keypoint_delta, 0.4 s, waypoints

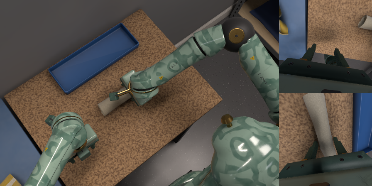R 33 1107 415, -18 95 25, -58 -31 76, 52. L -110 1005 180, 5 100 -6, 79 0 61, 61. Base. Camera 1138, 6 94 35, 100 -6 0

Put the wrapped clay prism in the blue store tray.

R509506486469488542499492502 L500500500 B500500500
